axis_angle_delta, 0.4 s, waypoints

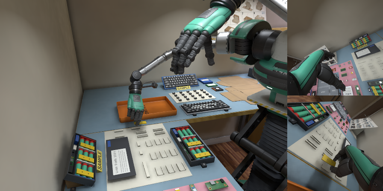R 546 -352 48, 20 -4 -98, 23 97 1, 7, tips 15 31 124, 16 62 125, 7 44 69, -10 40 61, -21 40 56. L 520 -10 408, 0 0 -100, -100 0 0, 96, tips 15 12 123, 21 -106 124, 4 -106 125, -13 -107 122, -28 -104 102. Base. Camera 833 347 531, -39 -82 -41, -90 44 -3

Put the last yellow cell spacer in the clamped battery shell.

right position: -8.2 7.8 2.0; rotation: -0.22 -0.97 0.00 4.6; gripper: 0.0; thumb: 0.1 0.6 -0.2; index: 0.1 -0.6 -0.1; middle: 0.0 0.1 -0.2; ring: 0.0 0.1 -0.2; little: 0.0 0.1 -0.2
left position: -0.1 0.0 0.0; rotation: 0.05 -1.00 -0.02 0.1
base: 0.0 0.0 0.0
